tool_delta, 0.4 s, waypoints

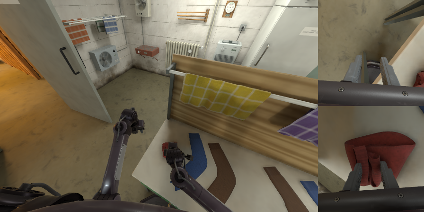R 77 676 279, 4 87 49, -8 49 -87, 34. L -138 627 386, 7 98 16, 100 -8 5, 34. Base. Head 9 45. Camera 1524, 0 70 71, 100 0 0

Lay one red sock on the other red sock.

R501490486489500499516 L500500500 B500500500
